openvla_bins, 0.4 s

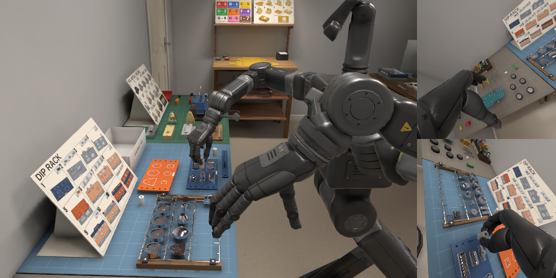R -23 76 1185, 0 91 41, -73 28 -62, 9, tips 15 35 124, 23 60 125, 6 58 125, -10 43 56, -22 42 51. L 73 125 490, -1 91 42, 100 2 -3, 96, tips 15 12 123, 21 -106 124, 4 -106 125, -13 -107 122, -28 -104 102. Base. Camera 687, 0 -91 -42

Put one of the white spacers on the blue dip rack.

128 142 135 128 128 128 0 127 128 128 128 129 128 128 128 128 128 128 128 128 128 128 128 128 128 128 128 128 255 128 128 128 128 128 128 128 128 128 128 128 128 128 128 128 128 128 128
